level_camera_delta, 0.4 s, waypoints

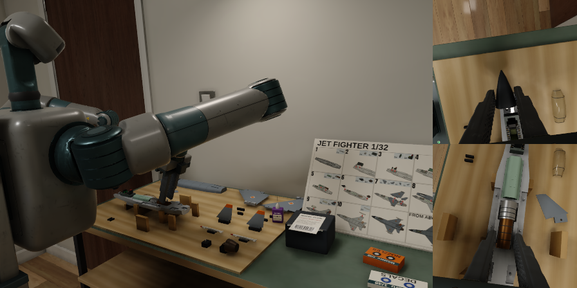R -205 425 1170, -30 93 21, 57 0 82, 30. L -440 411 1328, -4 100 3, 57 0 82, 32. Base. Camera 1315, -1 20 98, 100 6 0

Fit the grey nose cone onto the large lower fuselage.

R500512500500500501500 L495514506501500500497 B500500500
